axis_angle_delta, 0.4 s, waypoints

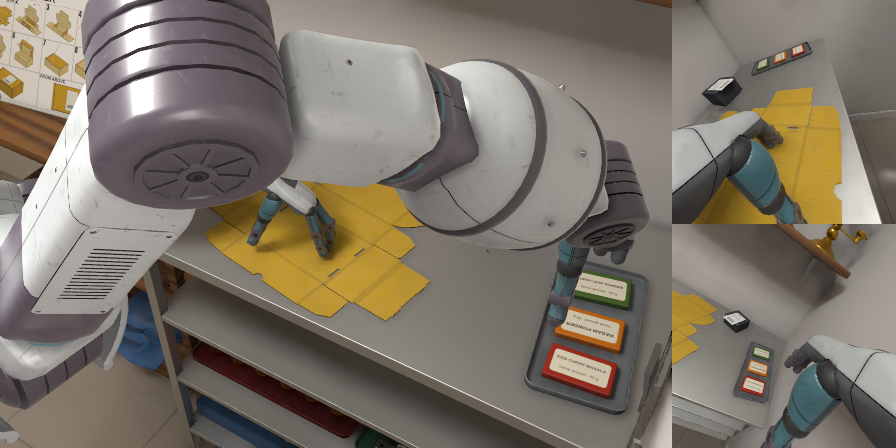R 567 -619 392, 0 0 -100, 100 0 0, 119, tips 21 -14 152, 30 130 154, 6 130 155. L 667 -10 34, -17 2 -98, -55 83 12, 119, tips 22 14 152, 30 -130 154, 6 -132 155. Base. Camera -144 -809 1085, 58 48 -66, 63 -78 -2

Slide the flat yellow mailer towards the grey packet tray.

right position: 0.2 -0.1 -0.1; rotation: 0.95 0.31 0.02 0.1; thumb: 0.0 0.0 0.0; index: 0.0 0.0 0.0; middle: 0.0 0.0 0.0
left position: -0.6 -2.4 -0.8; rotation: 0.53 0.80 -0.28 2.9; thumb: 0.0 0.0 0.0; middle: 0.2 -0.5 -0.1
base: 0.0 0.0 0.0
